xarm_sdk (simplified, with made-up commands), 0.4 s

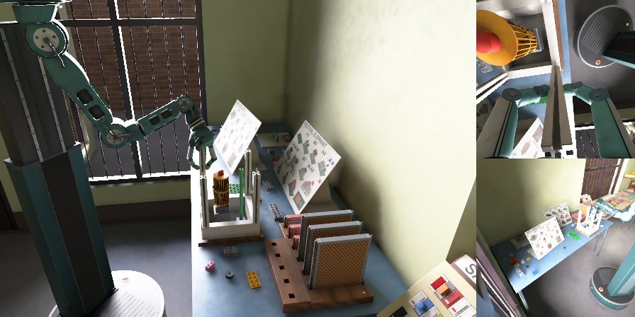R 378 310 979, -2 1 -100, -100 2 2, 20, tips 0 -19 151, 18 10 151, -14 8 151. Base. Camera 1053 -596 1565, -44 78 -44, 87 49 -1
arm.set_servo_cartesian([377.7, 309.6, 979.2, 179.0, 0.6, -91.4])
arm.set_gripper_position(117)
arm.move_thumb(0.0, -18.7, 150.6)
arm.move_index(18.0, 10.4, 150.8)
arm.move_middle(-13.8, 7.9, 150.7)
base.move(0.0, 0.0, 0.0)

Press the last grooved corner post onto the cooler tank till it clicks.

arm.set_servo_cartesian([377.8, 309.7, 971.0, 179.1, 0.7, -91.4])
arm.set_gripper_position(30)
arm.move_thumb(2.0, 3.3, 138.1)
arm.move_index(-9.0, -13.6, 126.8)
arm.move_middle(4.2, 1.0, 140.7)
base.move(0.3, 0.0, 0.0)
